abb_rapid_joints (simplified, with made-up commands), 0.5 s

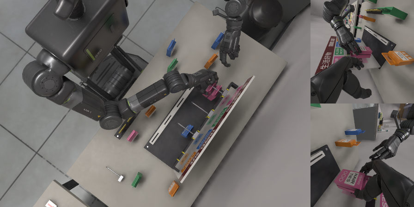R joints 34 -1 -59 89 10 -50 -41, 478 174 182, 76 3 -65, -3 100 1, 50, tips 14 13 124, 24 78 126, 6 78 125, -10 43 56, -22 42 51. L joints 49 76 -68 98 121 -32 -111, 478 341 202, 64 0 -77, 1 100 0, 70, tips 15 -4 124, 24 -89 125, 7 -89 125, -10 -40 66, -21 -39 59. Torso joints 393. Base. Camera 408 -158 1302, -8 11 -99, 81 59 0
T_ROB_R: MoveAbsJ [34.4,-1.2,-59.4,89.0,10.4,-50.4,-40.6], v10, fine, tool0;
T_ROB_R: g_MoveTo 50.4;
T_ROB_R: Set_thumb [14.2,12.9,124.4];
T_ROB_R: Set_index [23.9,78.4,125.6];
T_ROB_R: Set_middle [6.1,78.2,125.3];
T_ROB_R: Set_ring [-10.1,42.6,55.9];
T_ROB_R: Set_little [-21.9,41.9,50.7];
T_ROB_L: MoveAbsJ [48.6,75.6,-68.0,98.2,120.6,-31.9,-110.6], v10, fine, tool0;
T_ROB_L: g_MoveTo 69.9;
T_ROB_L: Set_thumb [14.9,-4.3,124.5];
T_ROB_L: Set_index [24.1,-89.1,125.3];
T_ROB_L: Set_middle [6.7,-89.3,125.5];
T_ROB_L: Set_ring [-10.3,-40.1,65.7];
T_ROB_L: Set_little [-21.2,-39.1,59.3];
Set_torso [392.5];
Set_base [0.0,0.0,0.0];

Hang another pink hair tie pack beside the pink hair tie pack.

T_ROB_R: MoveAbsJ [34.8,-1.2,-59.3,88.1,11.0,-49.7,-40.9], v10, fine, tool0;
T_ROB_R: g_MoveTo 35.5;
T_ROB_R: Set_thumb [16.2,25.9,122.4];
T_ROB_R: Set_index [23.9,73.4,124.6];
T_ROB_R: Set_middle [6.1,71.2,123.3];
T_ROB_R: Set_ring [-10.6,42.2,56.6];
T_ROB_R: Set_little [-21.6,41.9,50.6];
T_ROB_L: Set_thumb [14.9,-4.3,124.4];
T_ROB_L: Set_index [24.1,-89.3,125.2];
T_ROB_L: Set_middle [6.7,-89.5,125.5];
T_ROB_L: Set_ring [-10.4,-40.0,65.6];
T_ROB_L: Set_little [-20.8,-39.5,59.3];
